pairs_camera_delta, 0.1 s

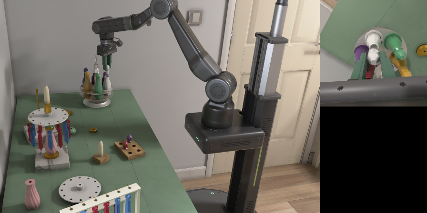R -280 -209 1922, -5 90 42, -50 34 -80, 23. Base. Camera 867, 6 -90 -43

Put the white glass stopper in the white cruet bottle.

position x=+0 y=+0 z=+0 rotation rx=+0.1 ry=+0.0 rz=+0.1 grip=-23 | base forward=+0 left=+0 turn_left=+0.0
